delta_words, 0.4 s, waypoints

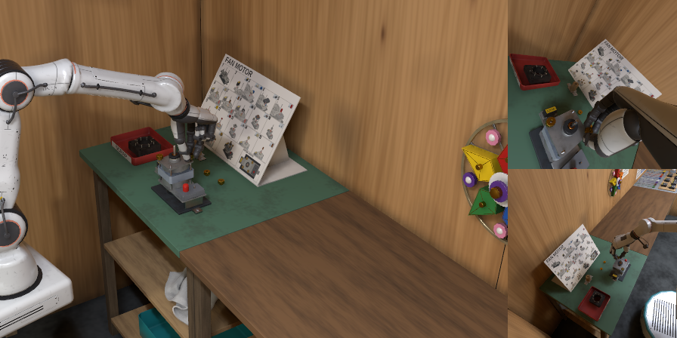R -168 1074 1986, 2 100 3, 45 -4 89, 8, tips 22 51 176, 34 81 178, 9 79 177, -15 61 80, -31 59 73. Camera 1217, 1 49 87, 100 -2 0

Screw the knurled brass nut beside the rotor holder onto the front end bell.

R right 1 down 9 close 8t502521493i498489496m500491496r500501500l501500500
